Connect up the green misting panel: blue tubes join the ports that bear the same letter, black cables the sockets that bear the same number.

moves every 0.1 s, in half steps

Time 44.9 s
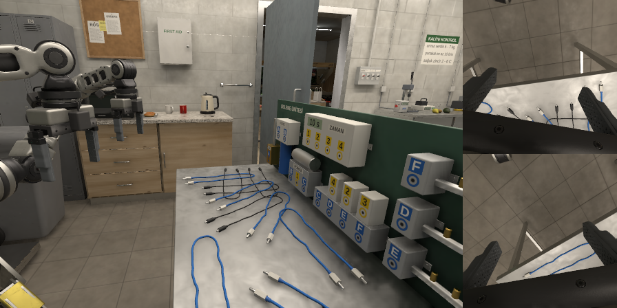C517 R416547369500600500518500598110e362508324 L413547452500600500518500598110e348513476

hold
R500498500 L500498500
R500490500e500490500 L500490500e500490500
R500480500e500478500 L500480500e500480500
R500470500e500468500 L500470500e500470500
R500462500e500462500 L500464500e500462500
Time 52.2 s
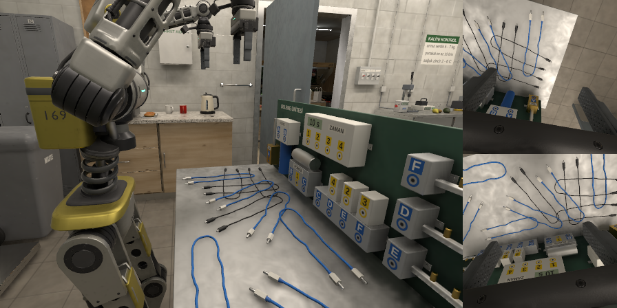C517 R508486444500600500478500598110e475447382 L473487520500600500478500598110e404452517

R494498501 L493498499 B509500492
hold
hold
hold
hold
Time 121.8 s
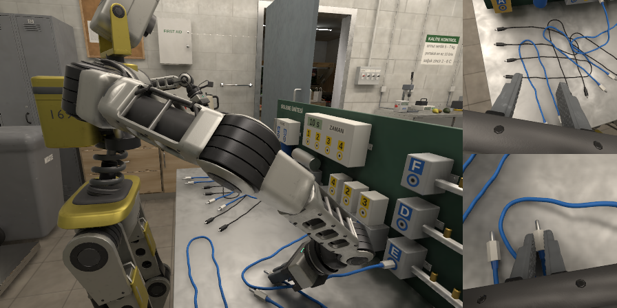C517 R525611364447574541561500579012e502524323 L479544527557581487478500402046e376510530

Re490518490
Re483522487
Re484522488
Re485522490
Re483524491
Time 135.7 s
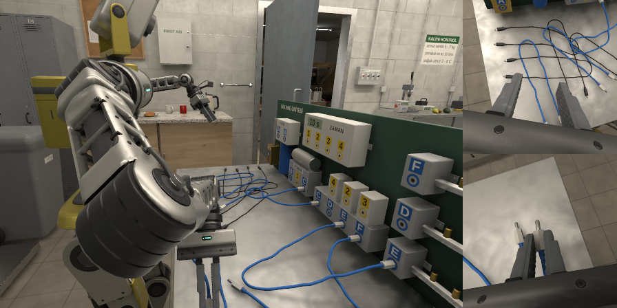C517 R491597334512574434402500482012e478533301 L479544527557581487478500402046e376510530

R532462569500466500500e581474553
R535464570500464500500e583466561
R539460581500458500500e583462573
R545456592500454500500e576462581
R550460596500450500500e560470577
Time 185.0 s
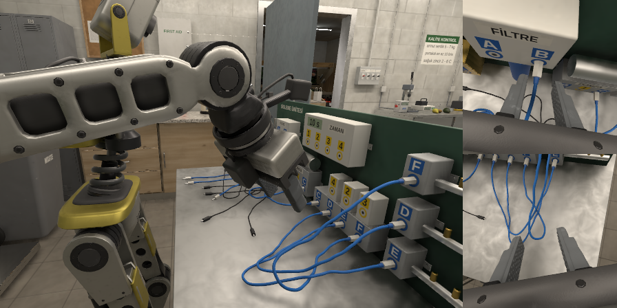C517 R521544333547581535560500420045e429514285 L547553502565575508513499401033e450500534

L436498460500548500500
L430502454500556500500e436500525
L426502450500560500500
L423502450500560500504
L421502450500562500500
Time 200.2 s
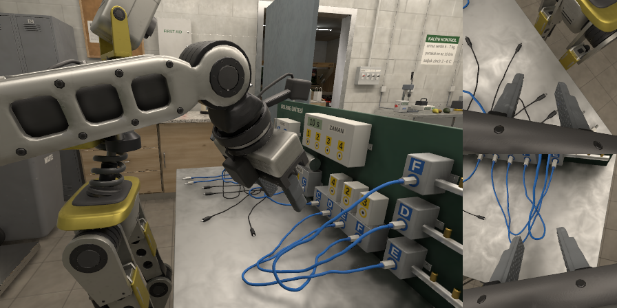C517 R521544333547581535560500420045e430515285 L486557471461574445418500558043e443508537

L487608505500562500500
L488610507500560500500
L491610508502560499500
L491602508502556499503
L493592508500552500500e549536453
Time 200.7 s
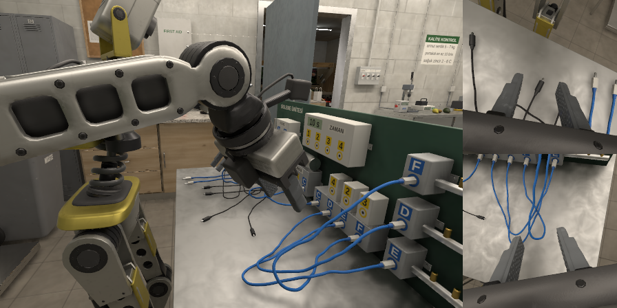C517 R521544333547581535560500420045e430514285 L483583473439574470456500590045e460520527

L495572507499540498500
L496550505501528497500
L498528504501516497500
hold
L500500500500500500500
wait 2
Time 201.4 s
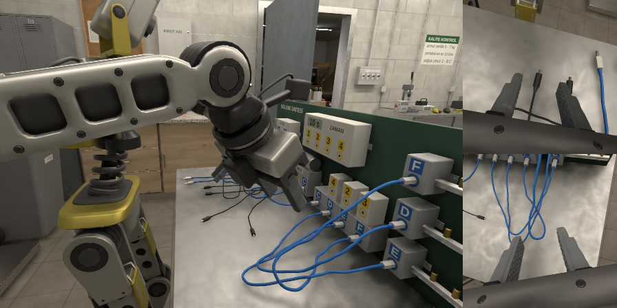C517 R520544333547581535560500420045e429514285 L482595474435574485478500597046e465524521

hold
L502500499
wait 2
L496514500500502500493
L488530500500504500480
L480548497500508500500
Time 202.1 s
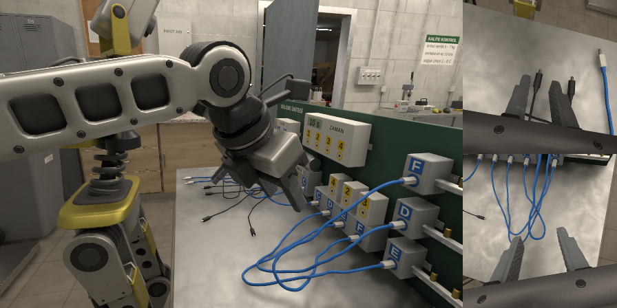C517 R520544333547581535560500420045e429514285 L481599474434574486479500598026e465526520

L476556495500508500497
L477554497500506500500
L483544498
L490530499502502499500
L495518499
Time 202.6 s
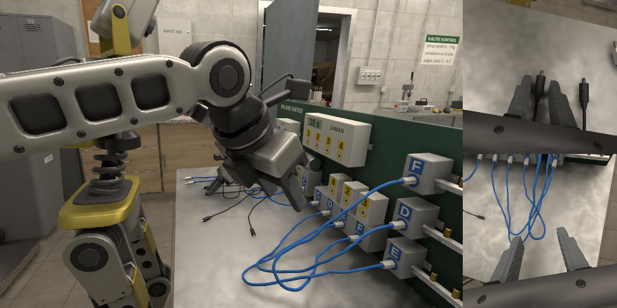C517 R520544333547581535560500420045e429514285 L477610473434574489484500599023e465532518

L500508500
hold
hold
L500500500500500500477
hold
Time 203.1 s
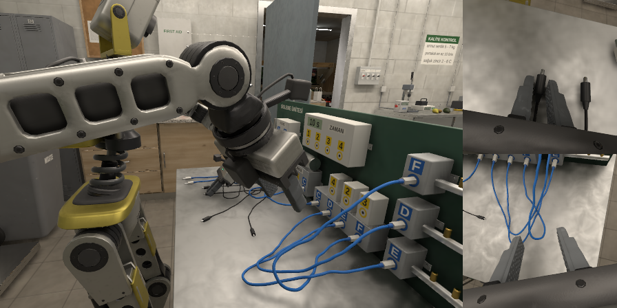C517 R520544333547581535560500420045e429514285 L477611473434574490484499599011e465532518

hold
hold
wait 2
L500490500
L504480500
L507466496500496500500
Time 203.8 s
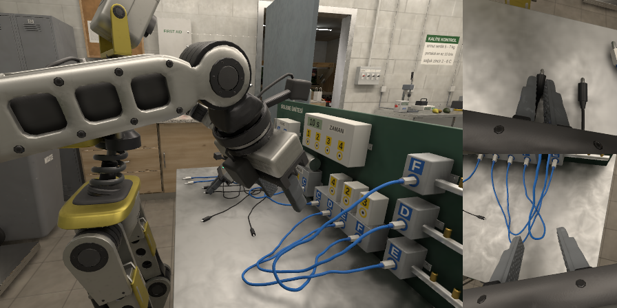C517 R520544333547581535560500420045e429514285 L477608473434574489483499599011e465531518

L508458486498490501500
L504458466498478501500
L497464446500466500500e494486513
L492474426500452500500e489494513
L488484410500444500500e483502514
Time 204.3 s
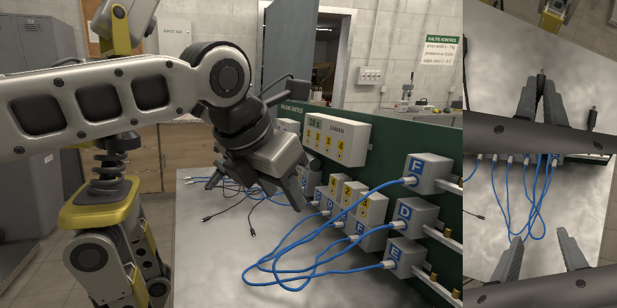C517 R520544333547581535560500420045e429514285 L477599459440575470455500589011e463528521

L485488405498440501500e480508514
L488488406498438501500
L494486409498438501500
L501484412500440500500
L518480418500440500500
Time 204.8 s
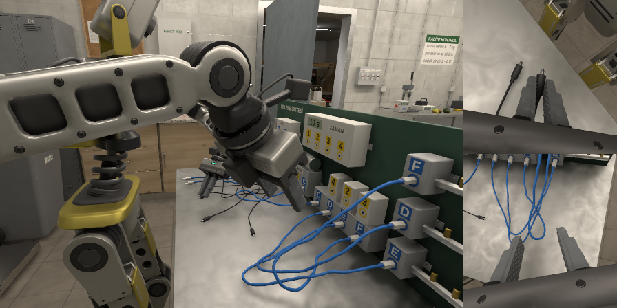C517 R520544333547581535560500420045e429514285 L476595435465574443415499552011e459530524

L536476426500438500500
L556470433500438500500
L569466440498438501500e528480484
L577464445497438499500e534478478
L578464447500440500500e537484472
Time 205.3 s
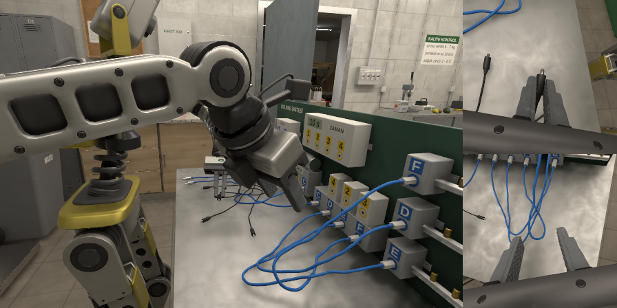C517 R520544333547581535560500420045e429514285 L493587419501574433400500499011e465527521

L577464449501440502500e537498463
L578464451500438500500
L580468459500436500500
L582474470500436500500
L585482488500436500500
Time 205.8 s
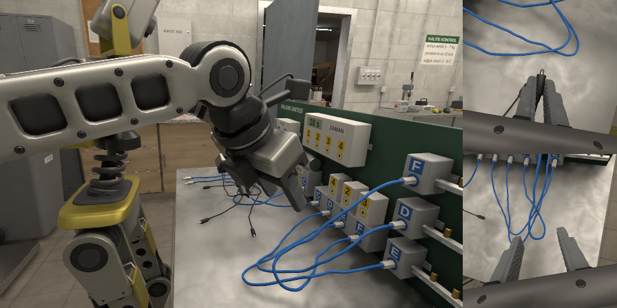C517 R520544333547581535560500420045e429514285 L514579408536574443416499446011e473531509

L587490503500438500500
L589496514500438500500e516522456
L589500519500438500500e517518453
L587502520500438500500e519516448
L587502520500438500500e523512439
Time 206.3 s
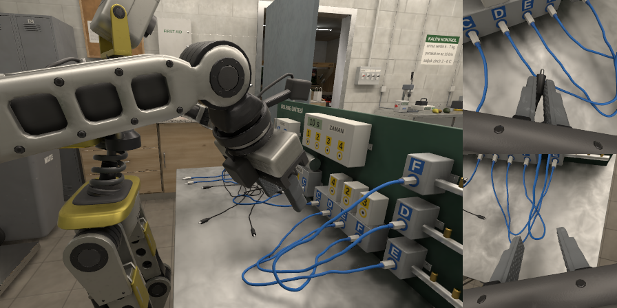C517 R520544333547581535560500420045e429514285 L537578412561574471458499409011e478537497

L586500518501438502500
L584500514501438502500
L577500509502442499500e529480414
L568500503502446499500e529460414
L560500500500456500500e524456422
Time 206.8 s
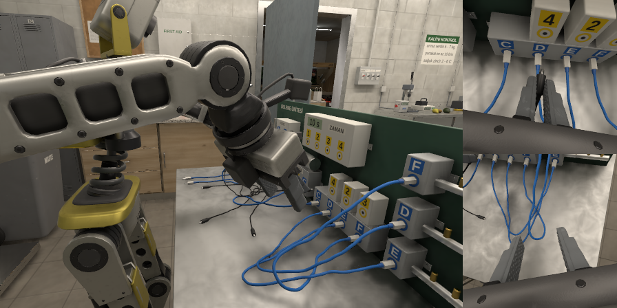C517 R521544333547581535560500420045e430514285 L558578414567574506509499400011e485533476

L551502501500468500500e517464433
L546506504500482500500e509474451
L540506505e505484468
L531506506
L521504504500500500500
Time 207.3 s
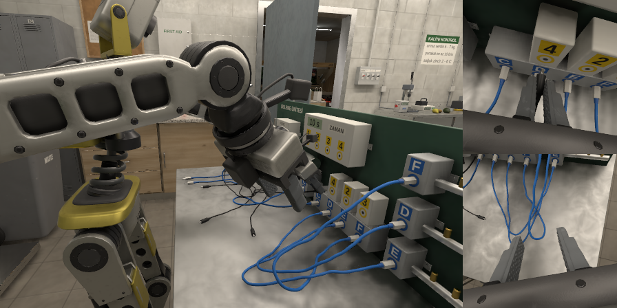C517 R521544333547581535560500420045e429514285 L568579415565574513521499402011e488527464

hold
L502500499
hold
hold
hold
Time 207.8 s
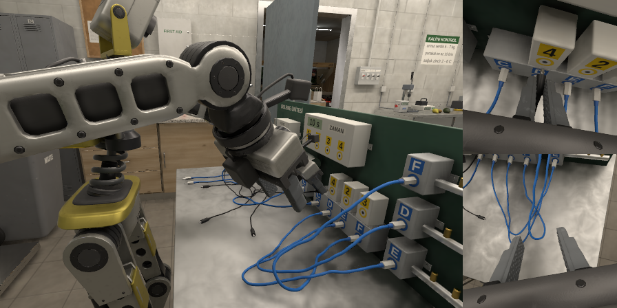C517 R520544333547581535560500420045e429514285 L569579415565574513521499402011e488527463

hold
hold
L507502501
L514504501502500499500
L517502502
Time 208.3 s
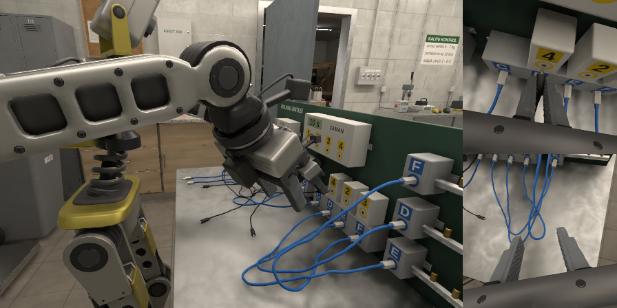C517 R520544333547581535560500420045e429514285 L571580415566574514521500402011e488527461

L517500502
L515500503
L513500502
L511500503
hold
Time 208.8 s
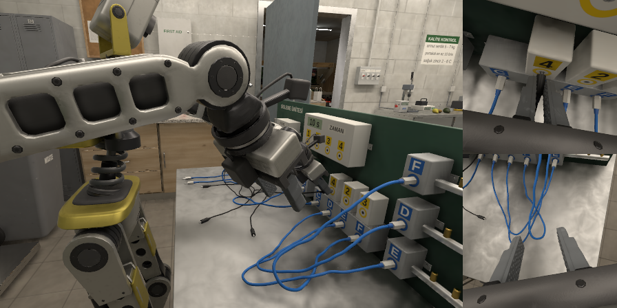C517 R520544333547581535560500420045e429514285 L573580416565575514521500402011e487527459

hold
L513500506
L517500509501500497500
L520498511501500495500
L522498515501498495500
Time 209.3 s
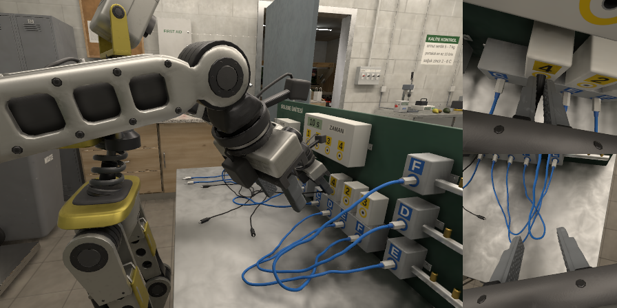C517 R520544333547581535560500420045e429514285 L574580416566574514521500402011e487527458

L523498517501498495500
L527498519503498494500
hold
L528498521
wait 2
L520498514501498495500
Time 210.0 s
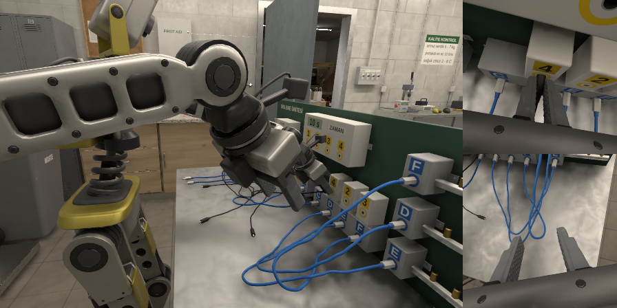C517 R520544333548580535560500420045e429514285 L574580416565574514521500402011e487527457

L512498509501500497500
L505500504
L498500501500500500500
L497500499
hold
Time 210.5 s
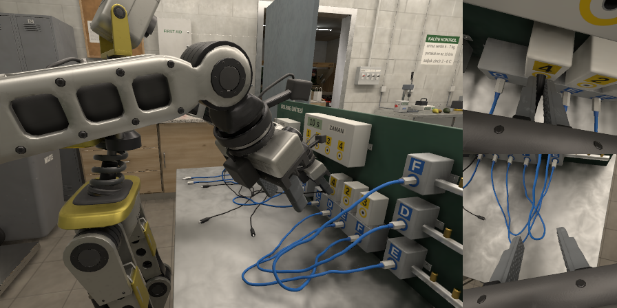C517 R521544333547581535560500420045e430514285 L574580416565575514521500402011e488527458

hold
L497500499500500500510
L497500499500500500505
hold
hold
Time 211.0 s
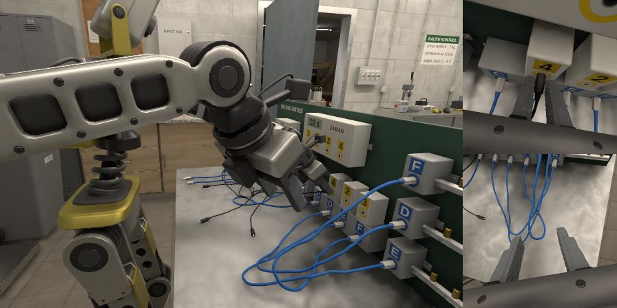C517 R520544333547581535560500420045e429514285 L574580416565574514521500402016e488527458

L500500500500500500509
hold
L497492499500500500506
L489484497
L474474499500504500500
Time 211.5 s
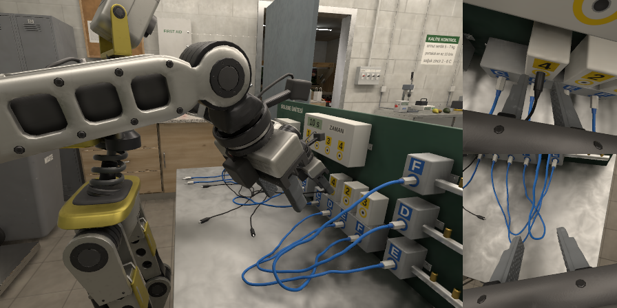C517 R521544333547581535560500420045e429514285 L572577415565574513520500402031e488526460

L460466502500510500500
L446466510500520500500
L433472520500532500500
L424480532501546502503
L417486540501556502500
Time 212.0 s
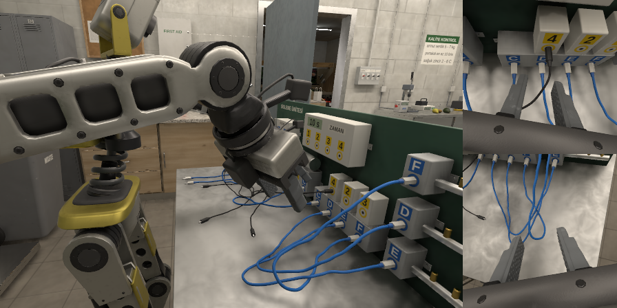C517 R521544333547581536560500420045e429514285 L556570420567574495492500400034e487524484

L412490543500562500500
L407492543500562500500
L407490543501562502500
L407490543499564503500e431466606
L407492546499564503503e425460598
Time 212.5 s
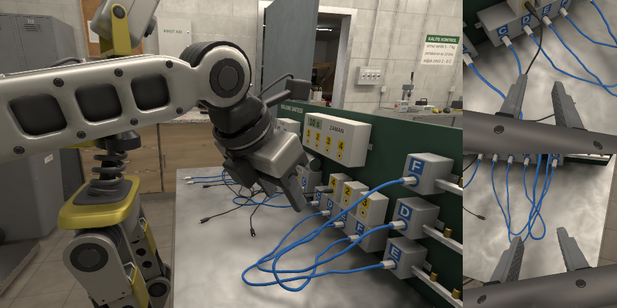C517 R521544333547581536560500420045e429514285 L531567432553575460439500420034e472519516

L406494549500564500500e423458583
L410494551500562500504e422464570
L418494554500560500500e424474557
L422496558500560500500e424492548
L424500564498560501500e424502541
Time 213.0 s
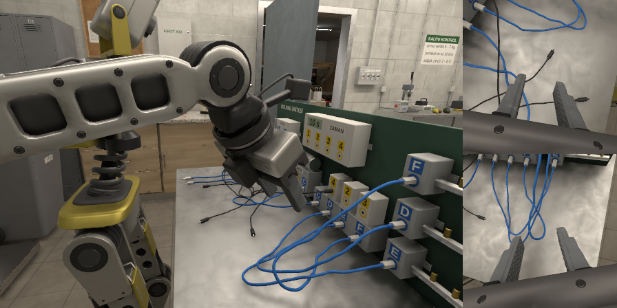C517 R521544333547581536560500420045e429514285 L508566446524575438407500464038e451512533

L424502569498560501500
L423500571500562500503
L418500574500564500500
L417500577498564501500
L418500579498564501500
